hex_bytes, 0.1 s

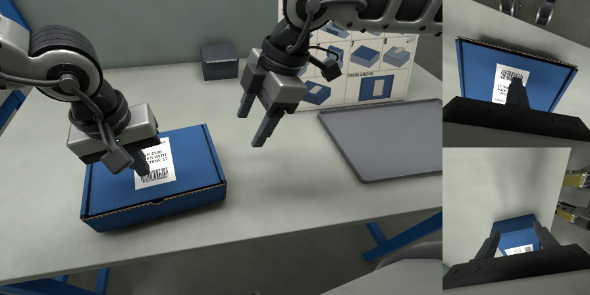R 55 289 297, -25 97 -7, 27 0 -96, 70. L -143 327 226, 10 99 6, -96 11 -27, 0. Base. Head -18 50. Camera 436, 0 77 64, 100 0 0

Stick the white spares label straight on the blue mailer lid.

8008008008008008005C67FF8D5768800800800A2E800800800800800
